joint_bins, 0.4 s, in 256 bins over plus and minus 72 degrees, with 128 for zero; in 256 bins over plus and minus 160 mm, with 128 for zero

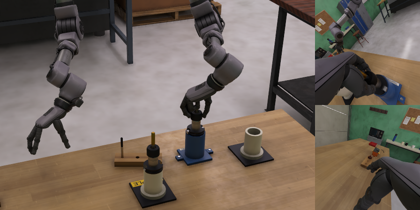R joints 10 -11 76 133 53 -97, 561 -152 124, 36 9 -93, 49 -86 10, 96, tips 15 -12 123, 26 105 124, 5 106 125, -16 106 122, -40 102 103. L joints 7 26 90 63 -100 -92, 395 335 181, 0 0 -100, 13 99 0, 36, tips 15 -21 125, 23 -72 125, 5 -71 126, -12 -43 56, -28 -40 51. Torso joints 743. Camera 2002 294 1112, -87 -5 -49, -6 100 0

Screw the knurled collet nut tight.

128 128 128 128 128 128 255 128 128 128 128 128 128 128 128 128 128 128 128 128 128 128 125 130 131 130 135 136 102 129 133 129 128 124 129 128 125 129 128 128 128 128 127 127 128
